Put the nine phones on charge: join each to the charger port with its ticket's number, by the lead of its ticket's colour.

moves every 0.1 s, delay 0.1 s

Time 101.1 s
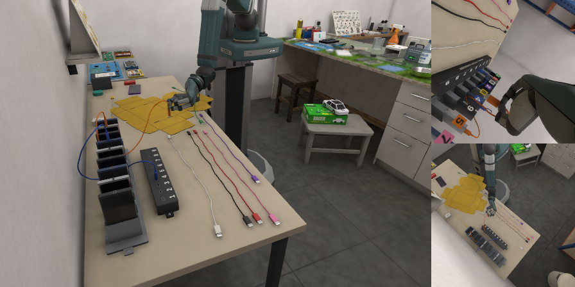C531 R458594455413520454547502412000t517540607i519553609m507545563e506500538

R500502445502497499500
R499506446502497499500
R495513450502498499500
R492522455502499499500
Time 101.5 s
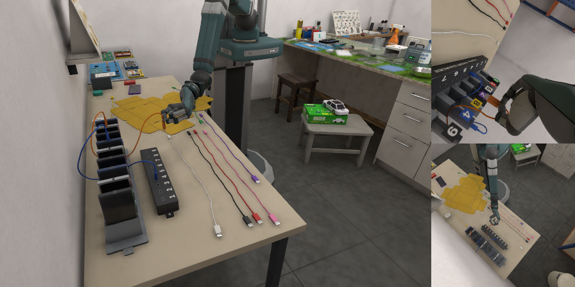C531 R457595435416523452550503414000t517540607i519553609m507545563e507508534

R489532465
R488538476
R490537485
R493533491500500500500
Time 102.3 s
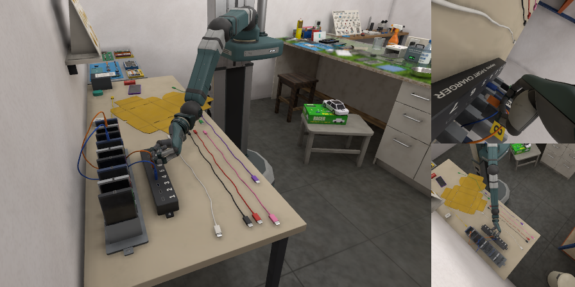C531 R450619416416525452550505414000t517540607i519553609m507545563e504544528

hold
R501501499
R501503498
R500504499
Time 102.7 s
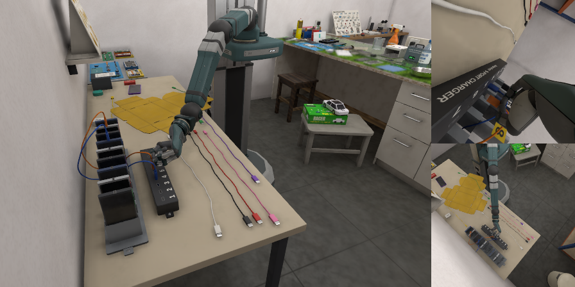C531 R450620416416525452550505414000t517540607i519553609m507545563e504545528

R500504500
R500503500
R500503500
R500504500
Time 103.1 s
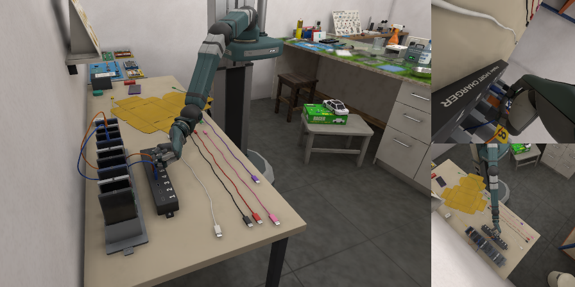C531 R450621416416525452550505414000t517540607i519553609m507545563e504547528

R500504500
R501503500
hold
R500502500500500500500
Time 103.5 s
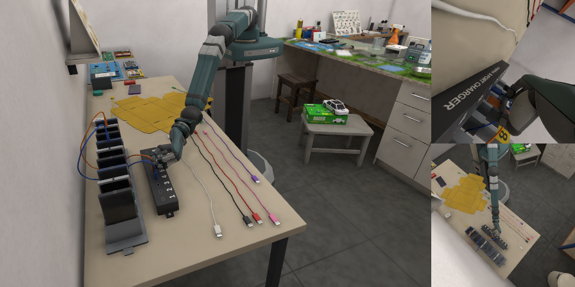C531 R450622416416525452551505414000t517540607i519553610m507545563e505548528

hold
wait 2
R500504501
R500506501
R500508501
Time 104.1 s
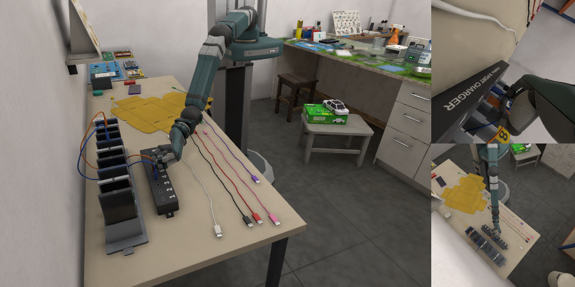C531 R450623416416524452550504414000t517540607i519553610m507545563e505549528

R500509502
R501511502
R500512502
R500511502
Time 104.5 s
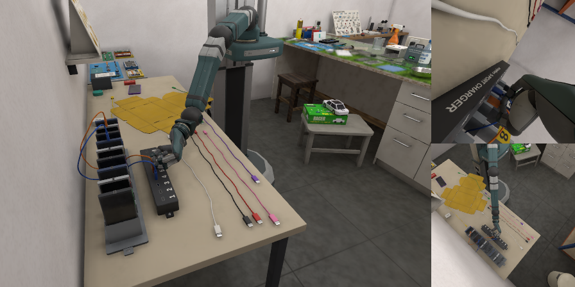C531 R450623416416524452551504414000t515540607i519554610m507545563e505550529

hold
hold
R500512502
R500513502
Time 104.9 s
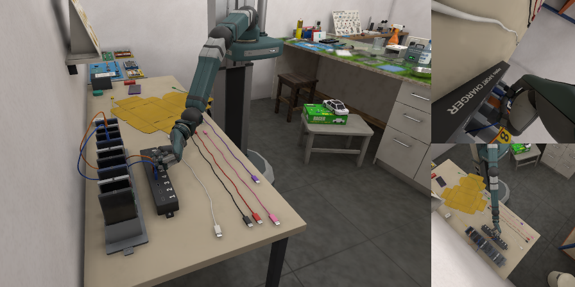C531 R450624416416524452550504414000t515540607i519554610m507545563e505551529

R500515503
R500516503
hold
hold
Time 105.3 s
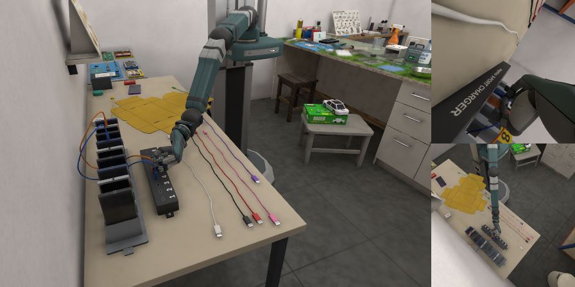C531 R450624416416524452550503414000t515540607i519554610m507545563e505552529

R500507501501500500500
R501501500500500500500
R500500499t506521484i506479481m500500502
Rt503506494i501494493m500499506
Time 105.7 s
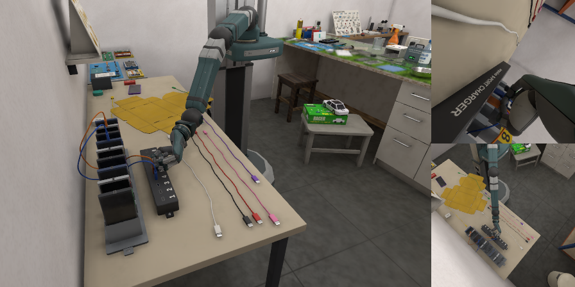C531 R450624416416524452550503414000t515540607i519553610m507545563e505551529

R500500500t502494500i499507498m500497509
Rt502491501i499509498m499499509
Rt502490502i499510500
Rt501493500i499505500
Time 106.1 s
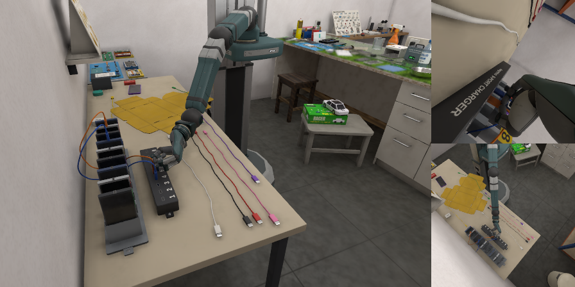C531 R450624416416524452550503414002t517534607i518560607m506543572e505551529

Ri500501500m500501501
R501500500t500500499i500499500
R503499501t500502500
R506498503
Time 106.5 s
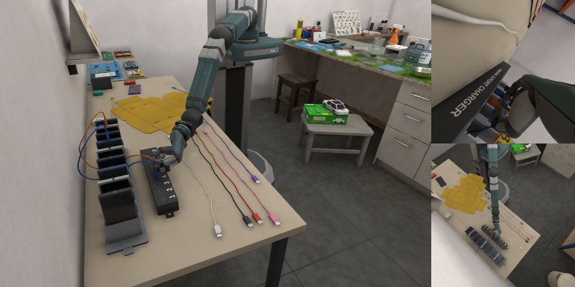C531 R451624416416524452551503414008t518530606i518563607m506544574e505551528

R514494511500499500500
R522488520502498501500
R522484533509498502500
R517482544516498502500
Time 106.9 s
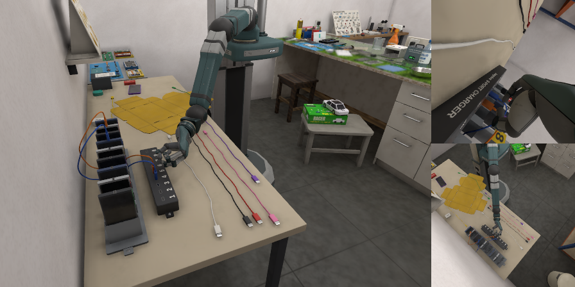C531 R458621422417524450553506415007t518532607i518562608m506544574e506533527

R507484549523498503500
R498487550527497504500
R493488550529496503500
R491488551529495502500
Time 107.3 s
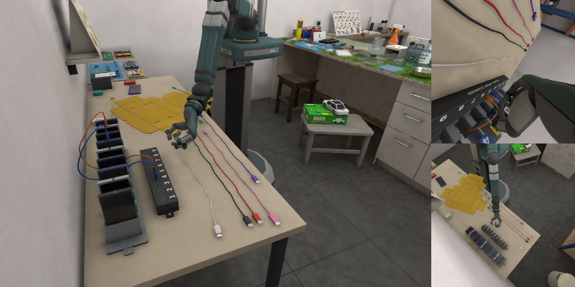C531 R461616440417534455555532423007t518532607i518562608m506544574e507513532

R491488552529494500500
R491489552529494499500
R490491551529493497500
R488493551529492496500
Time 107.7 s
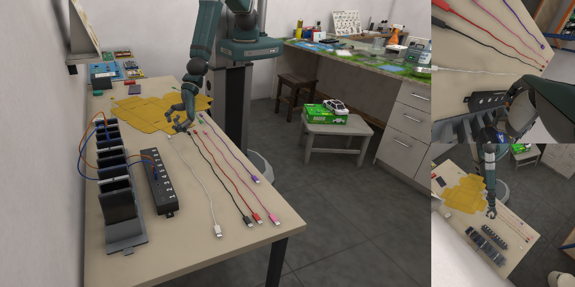C531 R458611462420548465560561448006t518532607i518562608m506544574e505496541

R486495551528492494500
R484497552528492492500
R481500551527492489500
R480503550526492487500
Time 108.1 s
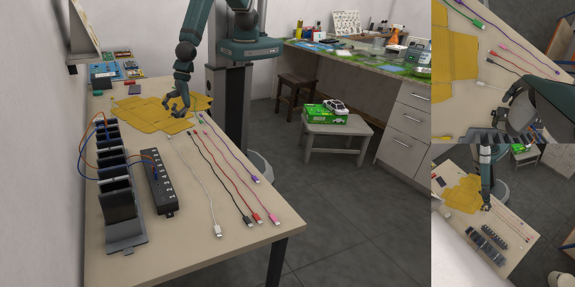C531 R453610484428566478569570483006t518532607i518562608m506544574e502489548

R478506550524492485500
R477508550522492482500
R476509550521493480500
R477510549519494478500
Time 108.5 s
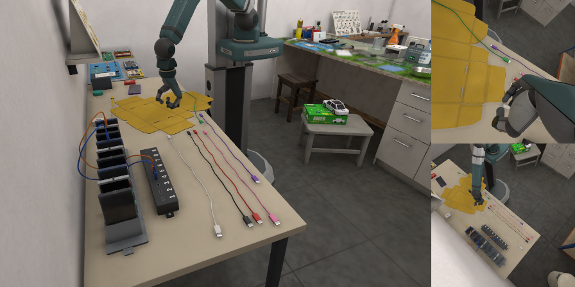C531 R445613506445584497582555516006t518532607i518562608m506544574e492494551

R478510546516495477500
R480509541513496478500
R485507532509498482500
R490505523506499487500
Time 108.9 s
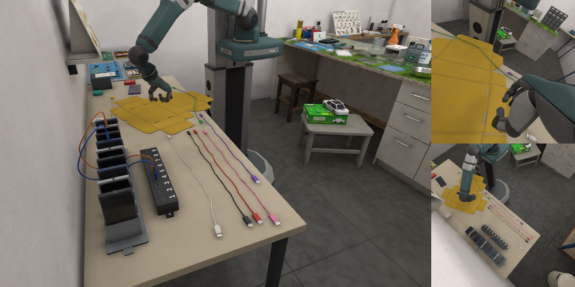C531 R435617528478596516593516533006t518532607i518562608m506544574e475513555

R496503512503500493500
hold
hold
R501499499500500500500
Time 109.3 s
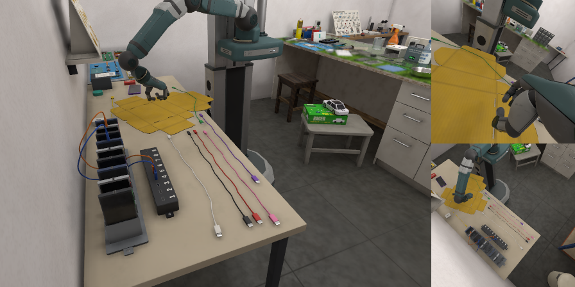C531 R434618533486597520594506534006t518532607i518562608m506544574e473517556

B501500500
R500500499 B507500499
B518500497
B531500495
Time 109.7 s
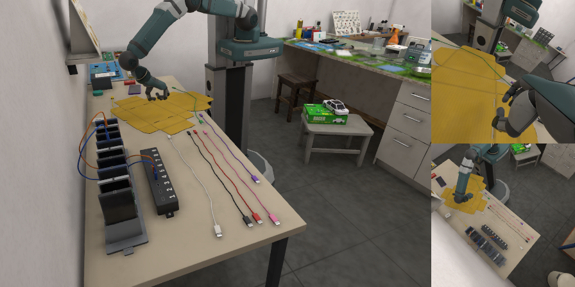C531 R434618532486597520594506534006t518532607i518562608m506544574e474517553

R501500498 B542500493
B552500491
B558499490
B562499490
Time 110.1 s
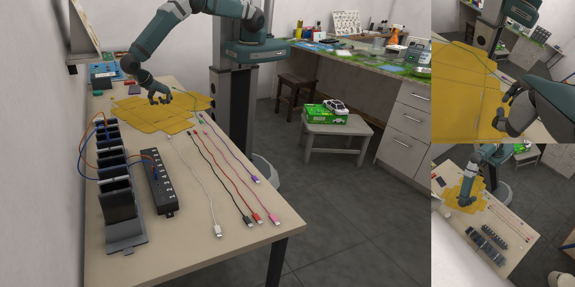C531 R441618516487597520595506532006t518532607i518562608m506544574e482517535

B564499491
B563500492
B558500491
B550500491
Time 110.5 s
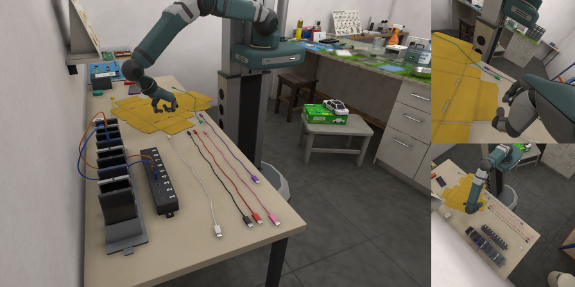C531 R449618497487597521595506529006t518532607i518562608m506544574e489517518

B541500492
B530500495
B518500497
hold
